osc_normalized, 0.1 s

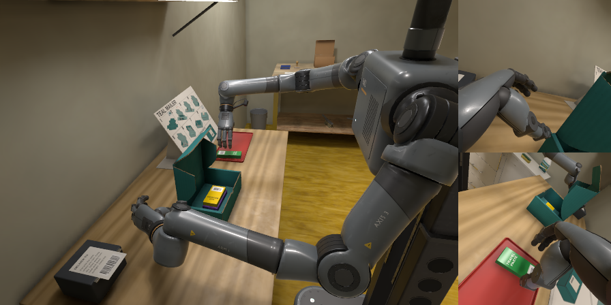R 582 -358 962, 0 0 -100, -8 100 0, 63, tips 17 7 124, 27 86 125, 6 86 125, -16 87 121. L 681 149 995, 13 -90 -41, -98 -6 -19, 75, tips 17 -1 124, 28 -92 125, 6 -92 124, -17 -93 121. Base. Camera 317 685 1506, 22 -85 -49, -97 -22 -4

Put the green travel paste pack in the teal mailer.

[0.003, 0.001, -0.027, 0.004, 0.000, 0.004, -0.31, 0.000, 0.000, 0.000, 0.000, 0.000, 0.000, 0.000, 0.000, 0.000, 0.000, 0.000, 0.000, 0.000, 0.000, 0.000, 0.000, 0.000, 0.000, -0.56, 0.000, 0.000, 0.000, 0.000, 0.000, 0.000, 0.000, 0.000, 0.000, 0.000, 0.000, 0.000, 0.000, 0.000, 0.000]
